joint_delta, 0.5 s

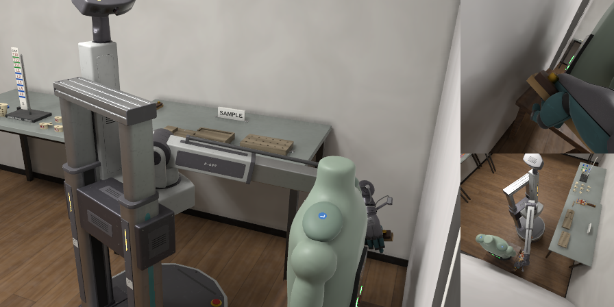R joints 51 80 303 -49 -74 116, 461 -738 660, 7 -34 -94, -86 -50 12, 0, tips 17 47 112, 19 31 74, 5 28 75, -6 28 67, -13 24 79. Torso joints 465. Base. Camera -989 -1329 1673, 67 62 -40, 69 -73 2

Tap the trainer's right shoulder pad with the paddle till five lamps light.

R403510446354358305500t500503499i500499501m500500500r500501495l501499498 B500500500
